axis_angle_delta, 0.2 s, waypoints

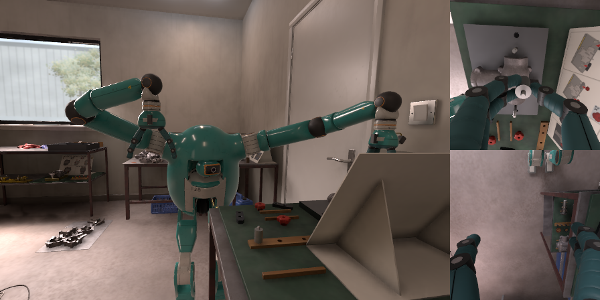R 369 -199 1084, 0 0 -100, 0 100 0, 126, tips 0 -75 146, 12 74 147, -12 74 147. L 519 556 1034, 1 -2 -100, 100 0 1, 12, tips 0 15 145, 12 -13 146, -12 -15 147. Base. Camera 1124 -63 1178, -98 15 -10, 15 99 2

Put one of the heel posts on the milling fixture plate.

right position: 0.0 0.0 0.0; rotation: -0.72 0.69 0.06 0.1
left position: -1.1 4.4 -2.2; rotation: 0.99 0.03 0.15 0.3; gripper: 0.0; thumb: 0.0 -1.0 -0.4; index: 0.0 0.6 -0.2; middle: 0.0 1.0 -0.4
base: 0.0 0.0 0.0
